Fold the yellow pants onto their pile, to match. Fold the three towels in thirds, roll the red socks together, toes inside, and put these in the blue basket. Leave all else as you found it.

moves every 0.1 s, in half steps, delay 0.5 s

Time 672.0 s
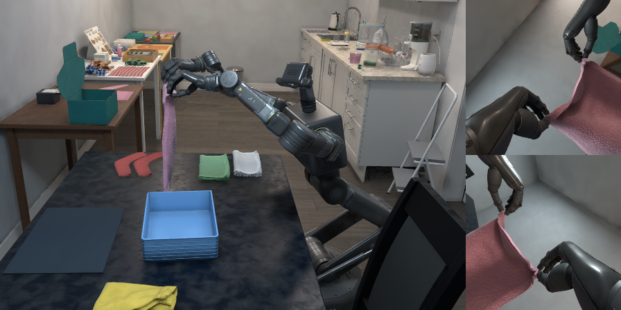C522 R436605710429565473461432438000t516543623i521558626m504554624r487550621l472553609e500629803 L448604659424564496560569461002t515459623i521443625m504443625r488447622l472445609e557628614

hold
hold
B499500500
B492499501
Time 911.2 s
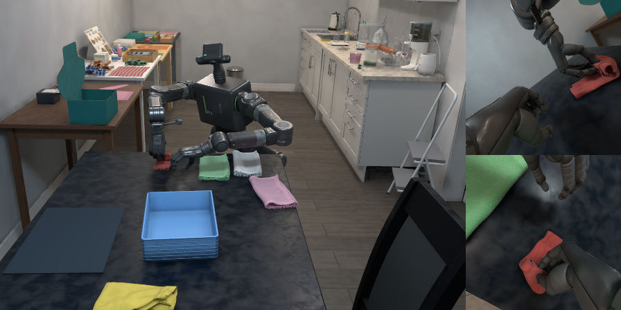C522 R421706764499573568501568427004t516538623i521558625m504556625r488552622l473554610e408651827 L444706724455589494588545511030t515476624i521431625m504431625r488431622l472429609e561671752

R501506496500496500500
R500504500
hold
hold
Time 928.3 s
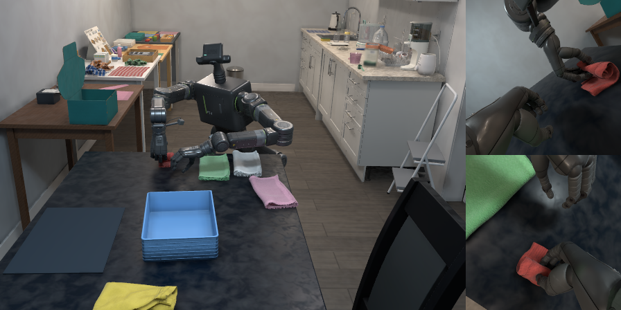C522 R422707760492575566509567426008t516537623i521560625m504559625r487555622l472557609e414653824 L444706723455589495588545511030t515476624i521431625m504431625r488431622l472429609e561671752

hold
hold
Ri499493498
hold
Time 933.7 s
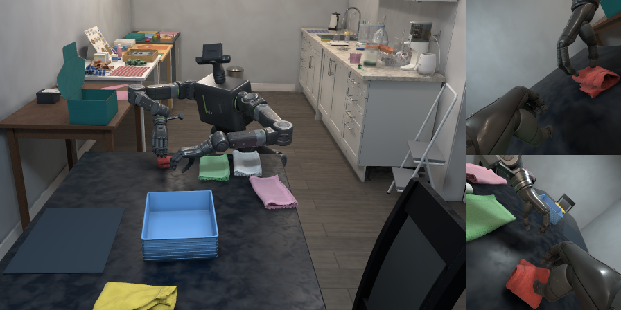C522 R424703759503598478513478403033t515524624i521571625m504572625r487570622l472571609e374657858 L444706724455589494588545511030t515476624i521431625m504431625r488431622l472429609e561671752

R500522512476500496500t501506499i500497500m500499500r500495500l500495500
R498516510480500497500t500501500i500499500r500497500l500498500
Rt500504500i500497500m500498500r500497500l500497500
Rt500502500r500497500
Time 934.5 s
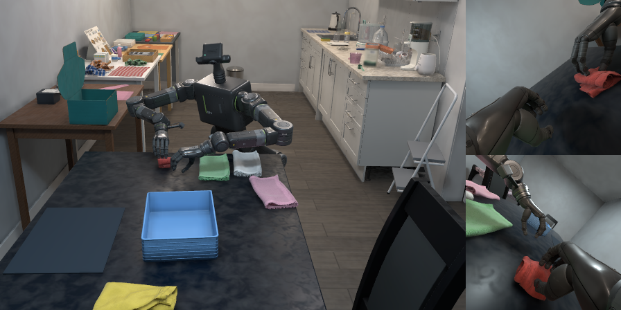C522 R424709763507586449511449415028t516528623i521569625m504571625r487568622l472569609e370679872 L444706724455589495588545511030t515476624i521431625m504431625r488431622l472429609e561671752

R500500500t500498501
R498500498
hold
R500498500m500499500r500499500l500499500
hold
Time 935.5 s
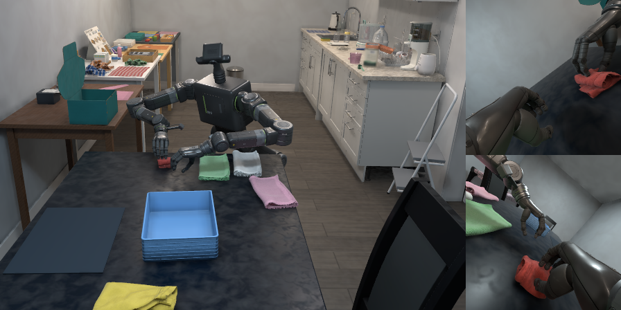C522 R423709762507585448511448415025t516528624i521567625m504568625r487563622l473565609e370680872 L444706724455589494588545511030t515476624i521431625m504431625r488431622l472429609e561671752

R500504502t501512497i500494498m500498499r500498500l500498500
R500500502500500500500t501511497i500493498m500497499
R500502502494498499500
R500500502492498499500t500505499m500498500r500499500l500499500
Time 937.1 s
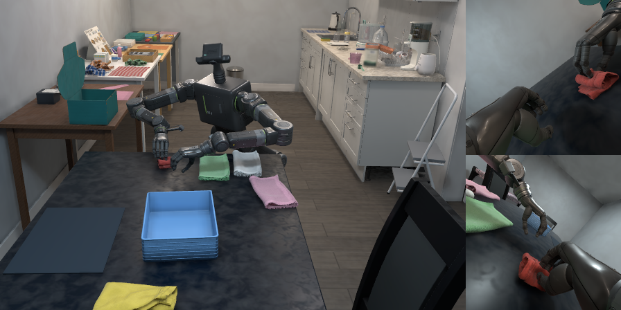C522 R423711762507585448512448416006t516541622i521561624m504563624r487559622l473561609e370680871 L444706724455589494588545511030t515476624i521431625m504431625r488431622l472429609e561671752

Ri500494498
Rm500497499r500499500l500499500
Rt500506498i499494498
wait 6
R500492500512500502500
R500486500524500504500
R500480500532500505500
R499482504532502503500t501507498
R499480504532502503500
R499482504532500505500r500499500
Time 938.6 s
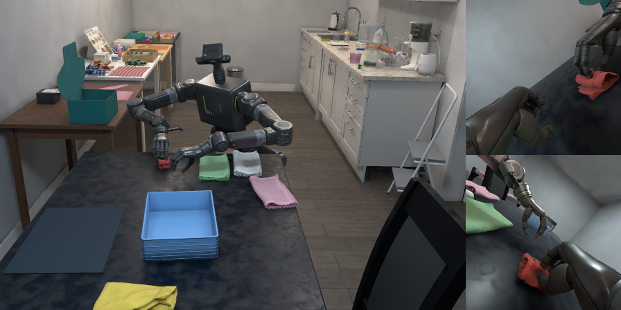C522 R424711762507585449512448415005t516541622i520561625m504562625r487558622l473560609e371680872 L444706724455589494588545511030t515476624i521431625m504431625r488431622l472429609e561671752

R502484502534500505500l500499500
R502486502534500503500i500494498
R500488502534500503500
R500488500534500503500e528460462
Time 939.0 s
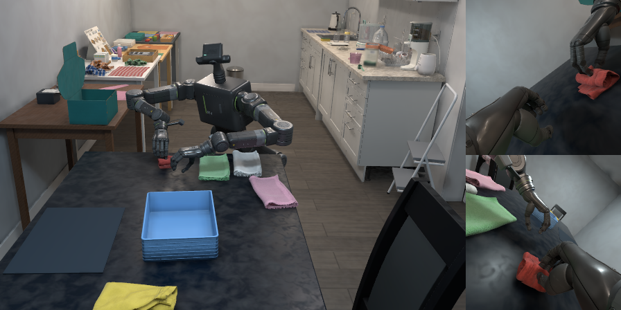C522 R423708762504594468512467406005t516541622i520560625m504561624r487558622l473560609e371666865 L444706723455589495588545511030t515476624i521431625m504431625r488431622l472429609e561671752

R502490500534500505500
R502490500534500505500
R502490502532500503500
R500490502532500503500m500498500
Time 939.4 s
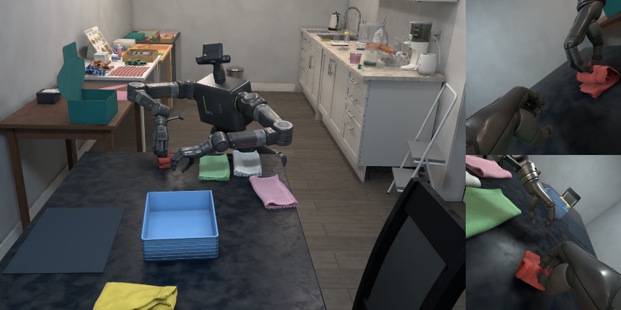C522 R423706763501600490513490401005t516541622i521560625m504561624r487557622l472559609e374654858 L444706724455589495588545511030t515476624i521431625m504431625r488431622l472429609e561671752

R500494498534500503500
R501498494534500505500
R501500492534500505500m500498499
R501500492532500505500i500494498
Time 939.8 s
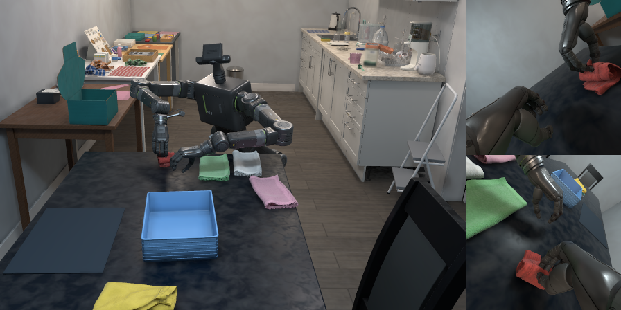C522 R423704764498599514513514402004t516541622i521560625m504561624r487557622l472559609e380647850 L444706724455589495588545511030t515476624i521431625m504431625r488431622l472429609e561671752

R501500494532500503500
R501500494532500505500t501507498e572520445
R501500494534500505500
R501500494532500505500
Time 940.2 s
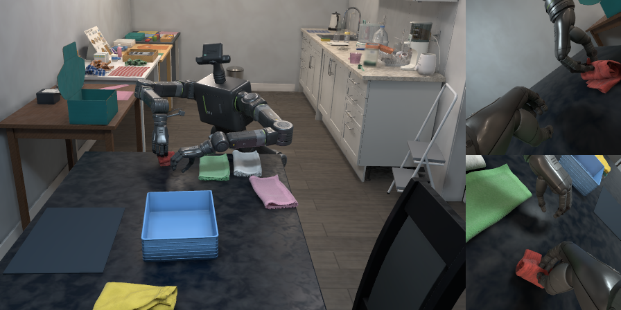C522 R423703764495593536512537408004t516541622i521560624m504560625r487557622l472559609e388646841 L444706724455589494588545511030t515476624i521431625m504431625r488431622l472429609e561671752

R500500498520500503500t501508497r500499500l500499500
Ri500494499m500498500
hold
hold
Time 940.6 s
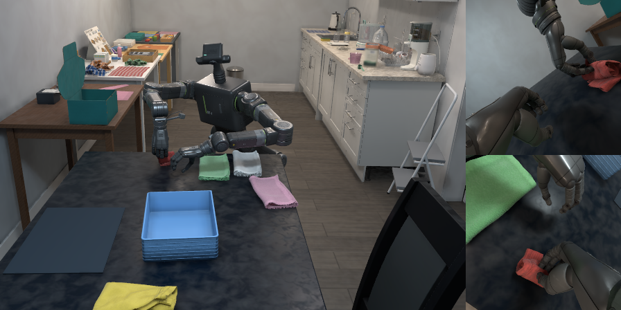C522 R423703762493582557511557419004t516541622i521559624m504560624r487557622l472559609e400648832 L444706724455589494588545511030t515476624i521431625m504431625r488431622l472429609e561671752

Rt501508497i499493498m500497499r500499500l500499500
R501498504500500500500
hold
R499498504t501509497
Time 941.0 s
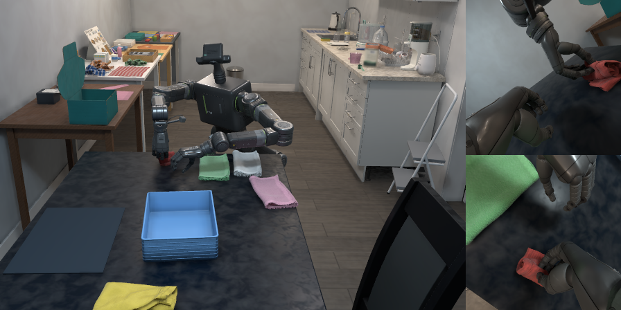C522 R423704762491574566510567426003t516541622i521559625m504560625r487556622l472558609e412650825 L444706723455589495588545511030t515476624i521431625m504431625r488431622l472429609e561671752

hold
hold
Ri500493498
Rr500499500
hold
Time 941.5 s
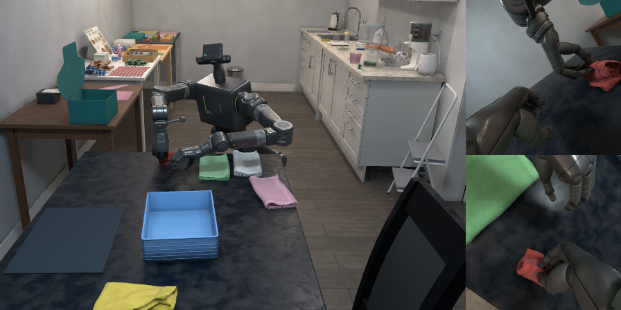C522 R423704762491575566510567426003t516541622i521559625m504559625r487555622l472557609e412650825 L444706723455589495588545511030t515476624i521431625m504431625r488431622l472429609e561671752

Rl500499500
R498496510500498500500
R497496520502496500500
R494496525502496500500
R496498528502496500500
R496498526502494500500
R496498524m501497499
R498498512502496498500
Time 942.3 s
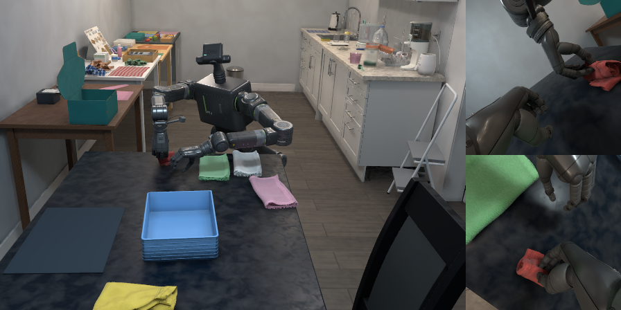C522 R423704762491574566510567426003t516541623i521559625m504559625r487554622l472556609e412650825 L444706723455589495588545511030t515476624i521431625m504431625r488431622l472429609e561671752

R503498496500496498500i500492498
R507500485500496500500
R507498483500496500500
R507498483t500510497
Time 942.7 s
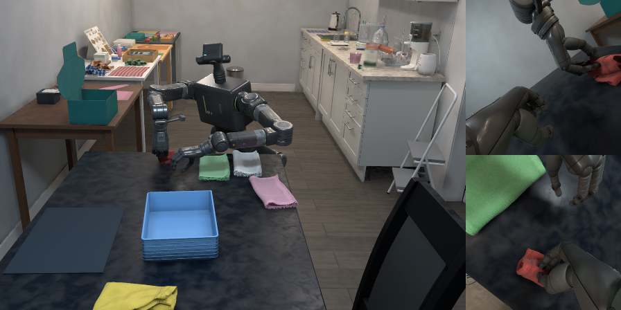C522 R422704767488573567512568428003t516541623i521559625m504559625r487554622l472556609e406649828 L444706724455589495588545511030t515476624i521431625m504431625r488431622l472429609e561671752

R507498485500496500500
R504502487498496502500i499492497m500497499r500499500
R504504488t500511496m500496499l500499500
R504504488496498499500
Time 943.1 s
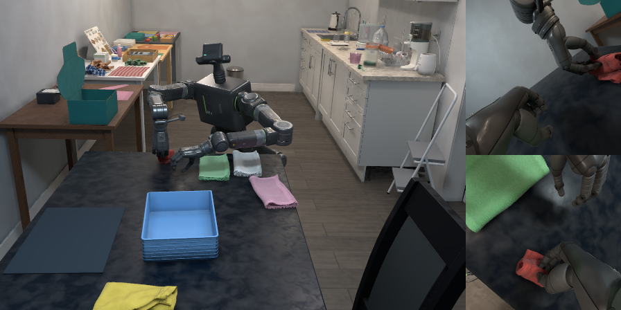C522 R422704767487573567515568428003t516541623i522558626m504559625r487554622l472556609e407650827 L444706724455589495588545511030t515476624i521431625m504431625r488431622l472429609e561671752

R506504489
R504504490496498499500
R506504491496498499500
R503500494
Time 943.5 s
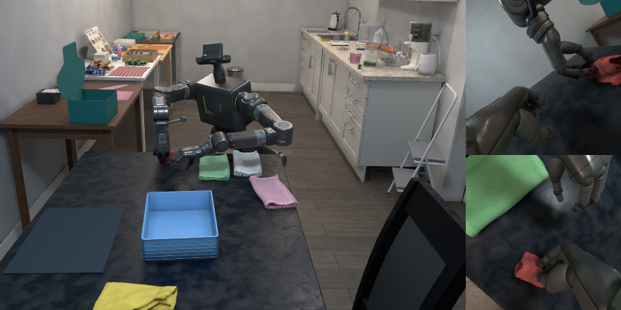C522 R424704763485573567516568429002t516541623i522558626m504559625r487554622l472556609e414651824 L444706723455589495588545511030t515476624i521431625m504431625r488431622l472429609e561671752

R502498500498500500500i499491497
R499498504
hold
hold
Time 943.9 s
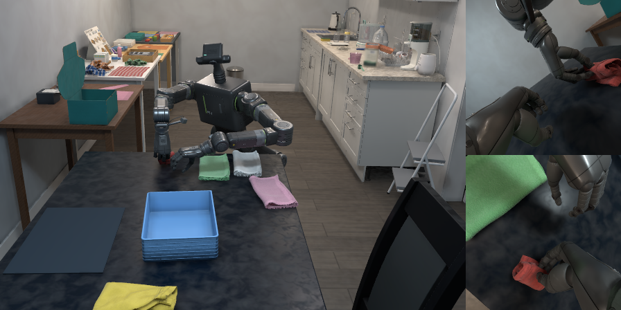C522 R424705760485574565517567428002t516541623i521559626m504558625r487553622l472555609e418652822 L444706723455589495588545511030t515476624i521431625m504431625r488431622l472429609e561671752

hold
hold
R501496506
hold
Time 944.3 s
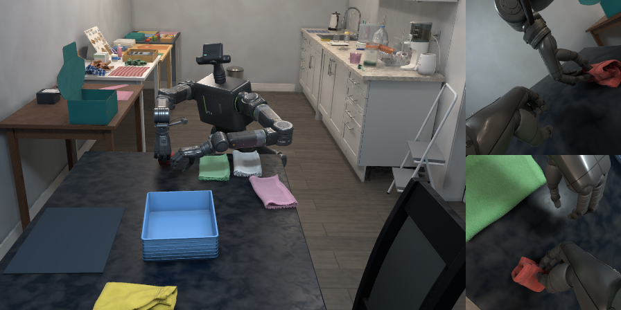C522 R425706758484575564518566427002t516541623i521559626m504558625r487553622l472555609e419653822 L444706723455589495588545511030t515476624i521431625m504431625r488431622l472429609e561671752

R501496506
hold
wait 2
R499498504487500496500t501510496
R499500506471500493500t501509497i500492498
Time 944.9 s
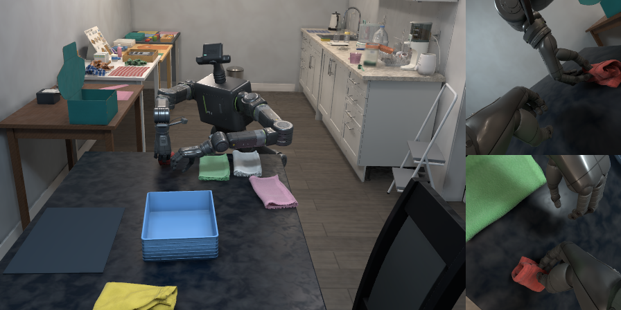C522 R425706758484575564518566427002t516541623i521559626m504558625r487553622l472555609e419653822 L444706724455589495588545511030t515476624i521431625m504431625r488431622l472429609e561671752

R497498508463500492500t500507498i500493498m500497499l500501500
R499498508461498490500t499500500i500497499m500499500r500504500l500504500e410492552
R501498506461498490500t499495501i500499499m500501500r500506500l500506500
R501500506461500490500t499494501i500500499
R501500506465500490500t499492501i500503500m500502500r500505500l500505500
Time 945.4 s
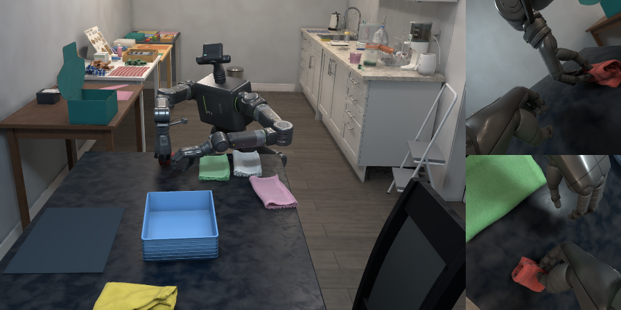C522 R425706758485577562518564425002t516541623i521559626m504558625r487553622l472555609e416652823 L444706723455589495588545511030t515476624i521431625m504431625r488431622l472429609e561671752

R499500508469500491500i500502500m500501500r500502500l500502500
R499500508471500491500t500494500i500504500m500503500r500504500l500504500
R499500506471500491500t500499500i500501500m500501500r500502500l500502500
R499500506471500493500t500497500i500504500m500504500r500504500l500504500
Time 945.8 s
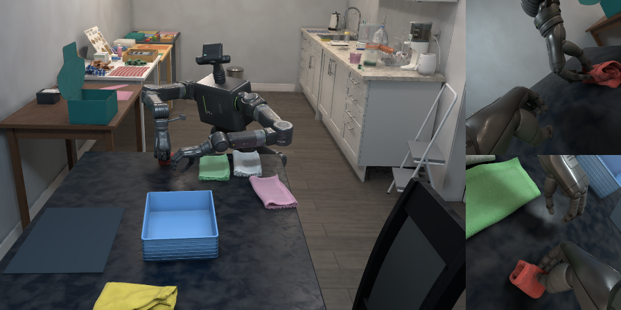C522 R425706758489591539523541412004t516539624i521558626m504558625r487556621l472558609e396650834 L444706724455589495588545511030t515476624i521431625m504431625r488431622l472429609e561671752

R499502506473500494500i500502500m500502500r500502500l500502500
R499502506473500494500t500495500i500504500m500504500r500504500l500504500
R499502506473500492500t501497499i500501500m500502500r500501500l500501500
R499500504477500492500t501494499i500505500m500505500r500505500l500505500e481516527
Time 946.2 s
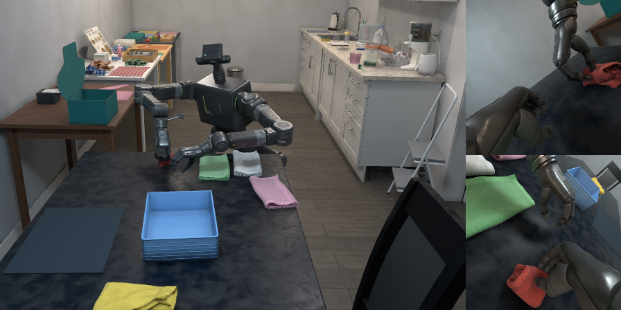C522 R425707758495598518524518405014t515532625i521560625m504560625r487561622l472563609e385653843 L444706724455589494588545511030t515476624i521431625m504431625r488431622l472429609e561671752

R500498502483500495500t500497499i500502500m500502500r500502500l500502500
R502496500488500498500t500492500i500506500m500506500r500506500l500506500
R502498500490500498500t500493500m500504500
R500498500492500497500
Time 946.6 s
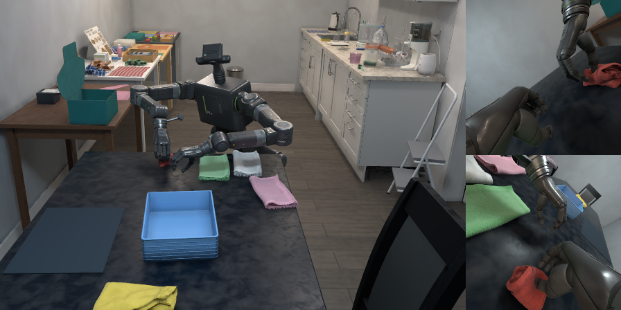C522 R425708758500600498525498403020t515529625i521564625m504564625r487564622l472566609e379656851 L444706724455589495588545511030t515476624i521431625m504431625r488431622l472429609e561671752

hold
R500498502t500498501
Rt500499501
hold
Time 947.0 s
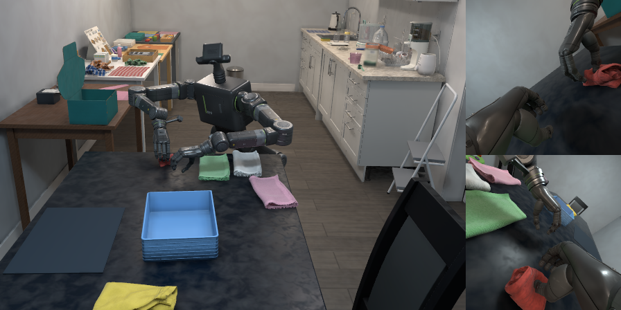C522 R425708758504599485525485404029t515524623i521568625m504568625r487568622l472570609e376659855 L444706724455589494588545511030t515476624i521431625m504431625r488431622l472429609e561671752

Rt500500501
Rt500501501
R498498500
R498500500t500501500
hold
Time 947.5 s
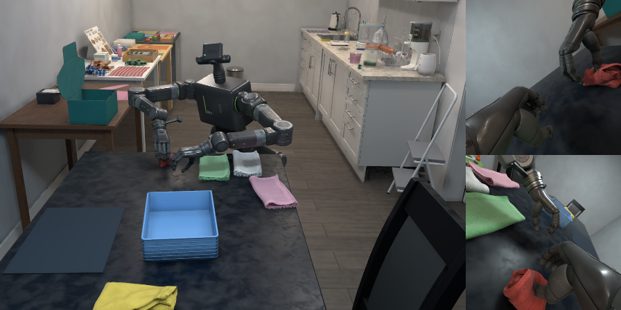C522 R426707757505598482524481405037t515520624i521571625m504571625r487572622l472574609e375660856 L444706724455589495588545511030t515476624i521431625m504431625r488431622l472429609e561671752

Rt500501500
hold
hold
R500488502502500502500m500501500
R502476500t499499499i500501500r500501500l500501500
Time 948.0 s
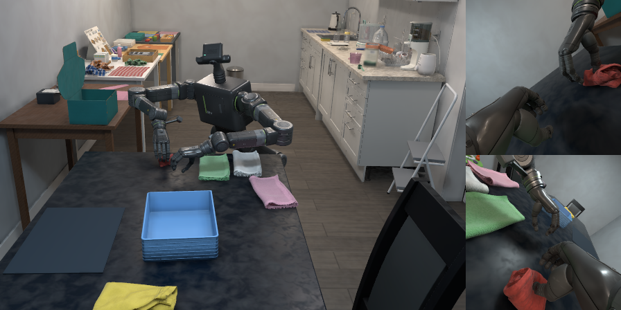C522 R425708757505598482524481405035t515521625i521571625m504571625r487572622l472574609e375660856 L444706724455589494588545511030t515476624i521431625m504431625r488431622l472429609e561671752

R502470500502500500500m500501500
R502470500502500500500t499498499i500502500m500501500r500502500l500502500
R502470500504500501500t500499500m500501500
R502468500504500503500t500498500i500503500m500503500r500503500l500503500
R502462500506500503500r500502500
R500454500508500501500t500497500i500502500m500503500r500503500l501503500
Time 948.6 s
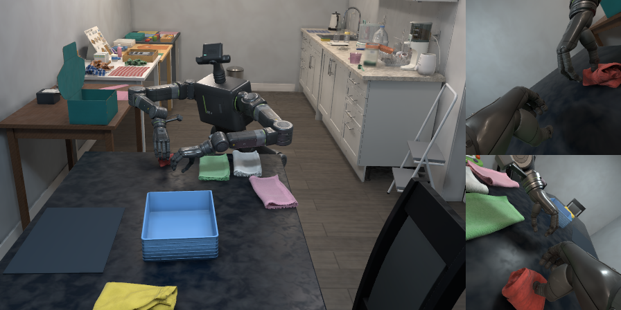C522 R426705757504598483525483405035t515522624i521572625m504572625r487572622l472574609e376659855 L444706724455589495588545511030t515476624i521431625m504431625r488431622l472429609e561671752

R500448500508500501500i499502500m500502500e512464488
R502454502508500501500m500502500l500502500e512466488
R502468502506500503500i500501500r500501500l500501500
Rt501499500
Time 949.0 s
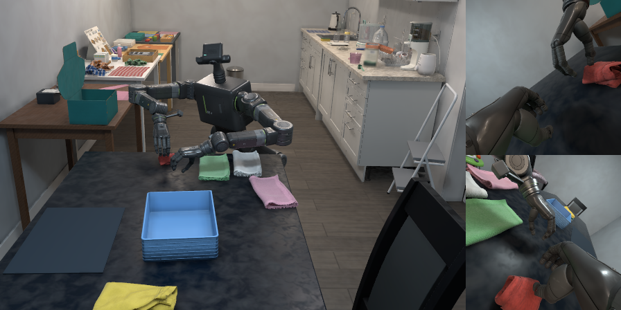C522 R426700756503599486525485404039t515520624i521574625m504574625r487575622l472577609e376655854 L444706724455589495588545511030t515476624i521431625m504431625r488431622l472429609e561671752

hold
hold
hold
hold
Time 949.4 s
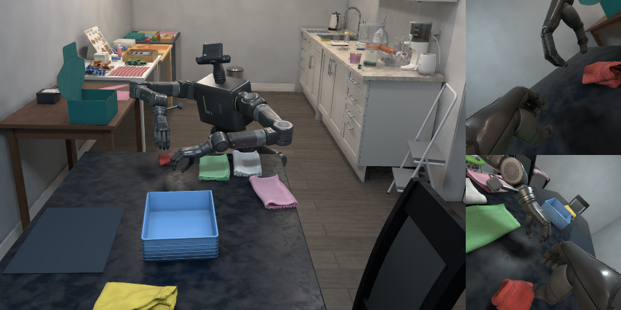C522 R426691756502600491525491404044t514518624i521576625m504577625r487577622l473579609e378649852 L444706724455589495588545511030t515476624i521431625m504431625r488431622l472429609e561671752

hold
R492490511496510499500 L505482507500496500500i500499500m500499500r500499500l500499500
R487484518494522499500i500501500 L509466509500492500500t500501500i500498500m500498500r500498500l500498500
R482478525492530499500 L512454514500490500500
R484480526494530499500 L512456514500490500500t500502500i500498500m500498500r500498500l500498500e515476505
R484482524494530499500 L510458512500490500500e513476504
R484482522494530499500t500499500m500501500r500501500l500501500 L510456512500488500500t500502500i500498500m500498500r500498500l500498500
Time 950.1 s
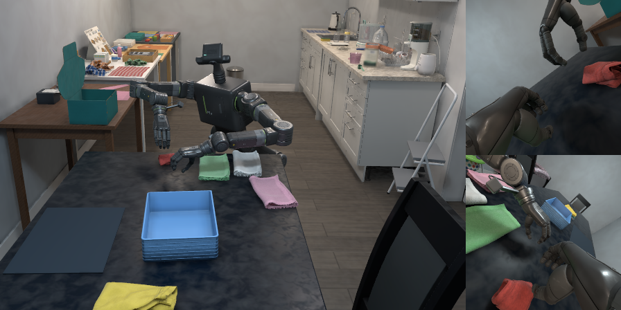C522 R426690756501600492525492403045t515517624i521576625m504577626r487577622l473579609e379648852 L444706724455589494588545511030t515476624i521431625m504431625r488431622l472429609e561671752

R484482522492530499500 L510458512500488500500
R484482524492530499500 L508458513500490500500t500502500i500498500m500498500r500498500l500498500
R491486521490528498500 L503466519504488501500
R497488518486528498500 L497474528508486501500t500502500m500498500r500498500l500498500
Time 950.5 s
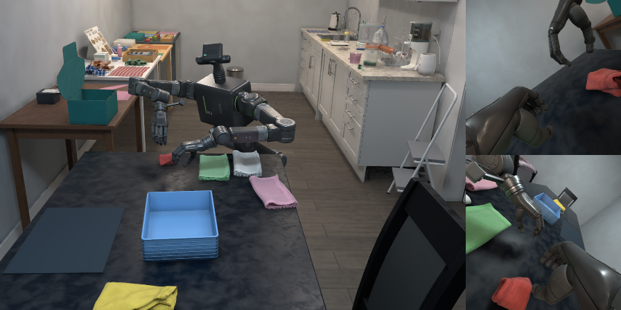C522 R423687760501599488508488401045t515517624i521577625m504577626r487577622l473579609e376645856 L446699725455589492588545516033t515477624i521429625m504429625r488429622l472427609e564667753

R501492516485528495500 L493480531510484504500i500499500m500499500r500499500
R503492517483528495500e500498500 L493480533512484504500t500502500i500498500m500499500r500498500
R503494517483528495500 L493482533512484504500m500499500r500499500
R503492517483528495500 L493480531512484504500t500502500m500498500r500498500l500498500
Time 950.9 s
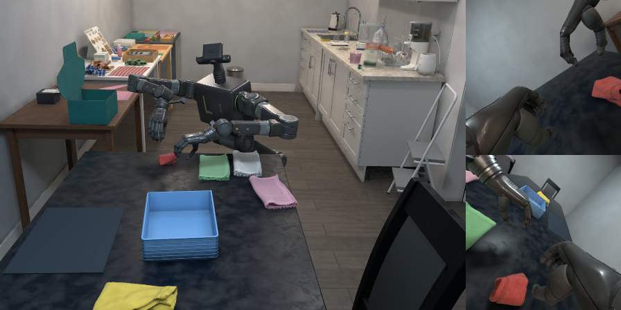C522 R420684764498599483487483402046t515516624i521577625m504578626r487578622l473580609e375642860 L448691727456589489586546523037t515479624i521427625m504427626r487427622l472425609e567664754

R503494517485528495500 L493482531510484504500r500499500
R504494515485528495500 L493482531510484504500t501502500i500498500m500498500r500498500
R504494515485530495500 L493482533510484504500r500499500
R504492515483530495500 L491480533512484504500t500502500r500498500l500498500
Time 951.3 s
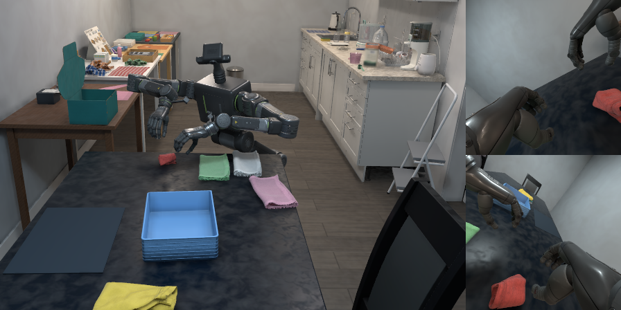C522 R419682766497596473468474409047t515516624i521577625m504578626r487578622l473580609e374642861 L448687732455589490582545535040t515480624i521426625m504426626r487425622l472423609e567664754

R503492517485528495500 L491480531512484504500r500499500
R504494515485526495500e513498480 L493482529510484504500
R502496511490516498500e510496485 L496488522506490503500
hold
